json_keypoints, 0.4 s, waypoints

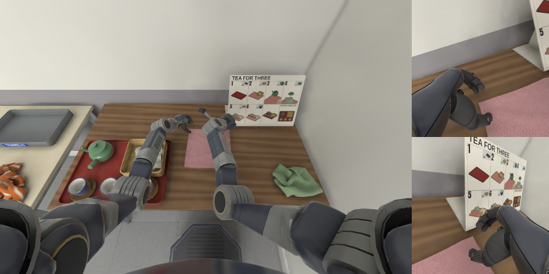R 662 -99 102, 36 3 -93, 61 -76 21, 45, tips 15 17 125, 24 77 125, 7 76 126, -10 40 66, -21 39 59. L 674 94 69, 12 -43 -89, -99 0 -13, 49, tips 15 -15 125, 24 -79 126, 7 -79 125, -10 -40 66, -21 -39 60. Base. Head 0 54. Camera 107 1 765, 58 0 -82, 0 -100 0
{"right": {"points": [618.8, -102.4, 213.7, 641.9, -74.3, 94.9, 681.5, -123.4, 108.5], "thumb": [14.9, 17.1, 124.6], "index": [24.2, 76.9, 125.3], "middle": [6.7, 76.5, 125.6], "ring": [-9.6, 40.1, 65.8], "little": [-21.5, 39.3, 59.3]}, "left": {"points": [660.2, 145.4, 176.6, 639.9, 93.4, 64.9, 708.2, 93.6, 73.6], "thumb": [14.9, -15.1, 124.6], "index": [23.8, -78.8, 125.8], "middle": [6.6, -79.1, 125.4], "ring": [-9.8, -40.1, 66.2], "little": [-21.3, -39.2, 59.6]}, "base": [0.0, 0.0, 0.000], "head": [-0.002, 0.951]}

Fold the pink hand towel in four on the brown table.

{"right": {"points": [588.4, -135.1, 238.6, 582.3, -111.3, 116.6, 642.2, -137.4, 126.3], "thumb": [14.9, 15.8, 124.6], "index": [24.1, 77.1, 125.3], "middle": [6.7, 77.5, 125.6], "ring": [-9.6, 40.2, 65.7], "little": [-21.3, 39.5, 59.0]}, "left": {"points": [615.7, 136.4, 222.4, 588.7, 104.5, 104.6, 658.5, 100.7, 110.5], "thumb": [15.0, -14.8, 124.6], "index": [23.8, -79.0, 125.8], "middle": [6.5, -79.3, 125.3], "ring": [-9.9, -40.1, 66.4], "little": [-20.7, -38.8, 58.8]}, "base": [-0.1, 0.0, 0.000]}
